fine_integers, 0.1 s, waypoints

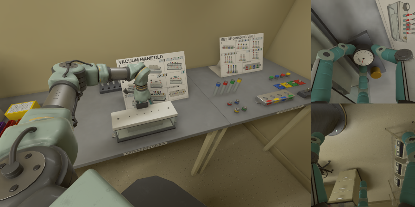R 333 -430 442, 0 0 -100, 14 -99 0, 142, tips 0 -84 145, 73 42 146, -72 42 146. L 512 430 48, 0 0 -100, 59 81 0, 35, tips 0 26 146, 21 -12 146, -22 -13 146. Base. Head 35 42. Camera 93 48 609, 60 43 -68, 58 -82 0
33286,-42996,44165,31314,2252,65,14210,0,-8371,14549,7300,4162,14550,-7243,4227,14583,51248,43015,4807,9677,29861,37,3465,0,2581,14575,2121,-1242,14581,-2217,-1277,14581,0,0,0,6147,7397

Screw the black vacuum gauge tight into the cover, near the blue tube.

33320,-43044,44191,31299,2309,7,14210,0,-8381,14544,7224,4120,14612,-7241,4147,14578,51233,42998,4836,9677,29860,37,2040,0,-102,13220,-1159,643,12285,1115,611,12330,17,2,4,6164,7398
